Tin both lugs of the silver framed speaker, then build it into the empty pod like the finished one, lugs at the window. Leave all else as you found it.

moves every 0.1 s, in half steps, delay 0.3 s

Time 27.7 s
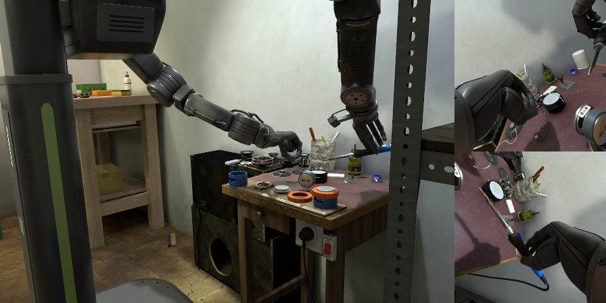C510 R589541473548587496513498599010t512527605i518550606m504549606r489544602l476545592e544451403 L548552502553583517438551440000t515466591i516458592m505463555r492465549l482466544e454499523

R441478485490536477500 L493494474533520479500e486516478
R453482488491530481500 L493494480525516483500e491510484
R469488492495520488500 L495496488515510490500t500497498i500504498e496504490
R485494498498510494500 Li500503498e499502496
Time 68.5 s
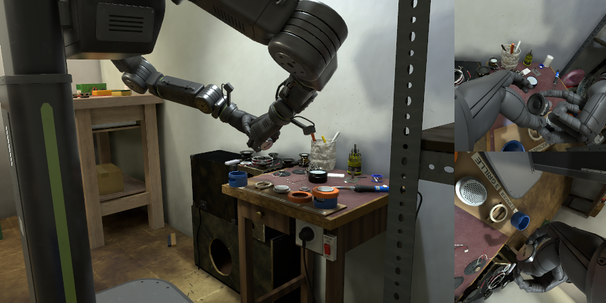C510 R524540496512551585408538490034t513515605i520562605m505562605r491536547l482535542e529483393 L523537501536557426419481445060t513497604i520424605m506424605r492466556l482467551e426490560

hold
Lt500496500i500502500m500503500
Lt500493500i500505500m500505500
Lm500505500
Lt500494500i500505500m500505500
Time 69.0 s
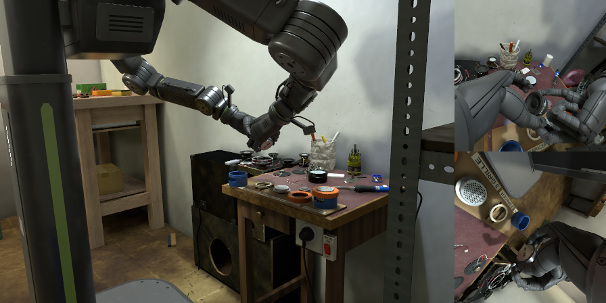C510 R524540496512551585408538490034t511515604i520562605m505562605r491536547l482535542e529483393 L523538500536557427419481445060t513496604i520424605m506424605r492466556l482467551e427491559

Lt500495500i500505500m500505500
Li500505500m500505500
Lt500501500i500505500m500505500
Li500505500m500505500
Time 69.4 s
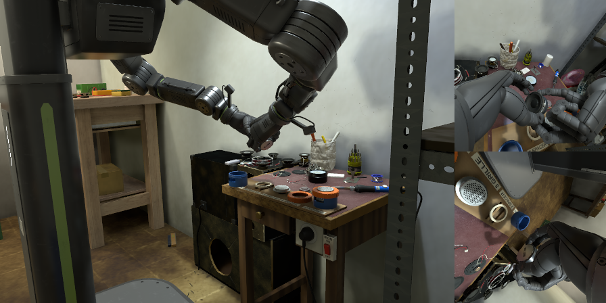C510 R524540496512551585408538490034t511515604i520562605m505562605r491536547l482535542e529483393 L523538500536557427419481445046t513489604i520430605m506430605r492466556l482467551e427491559

Rt503523494 Li500505500m500505500
Li500505500m499500500
Lt500497501i500501500m500501500
Lt500492500i500502499m500503499r500500499l501500499
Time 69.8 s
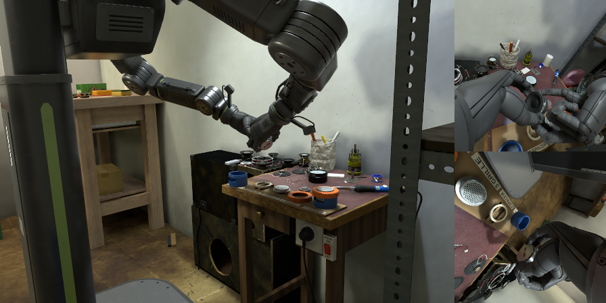C510 R524540496512551585408538490034t511515604i520562605m505562605r491536547l482535542e529483393 L523538500536557427419481445041t513490604i520436605m506436605r492466556l482467551e427491559

Lt500491499i499503499m500504499r500500497l501500498
Lt500492499
Lt500492499i499505499m500505499l500500498
Lr500500498l500500498
Lr500500498l500500498
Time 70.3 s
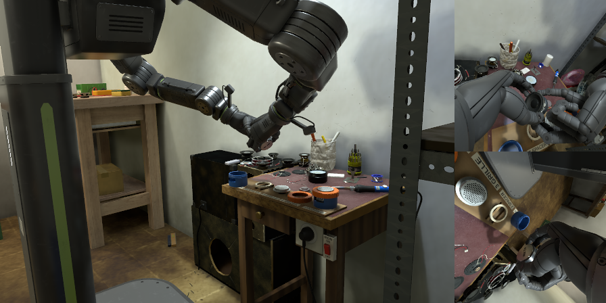C510 R524540496512551585408538490034t512515604i520562605m505562605r491536547l482535542e529483393 L523538500536557427419481445039t513489605i520437605m505437605r492466555l482467550e427491559

hold
Rt502517496i499491498m500491497 Lt501491499r500500498l500500498
Rt500506499i500497499m500497499 Lr500500498
Rt500499500i500501500m500501500 Lm500505499r500500498l500499498
Rt500499500i500501500 Li500505500r500499498
Rt500499500i500502500m500502500 Ll500499498
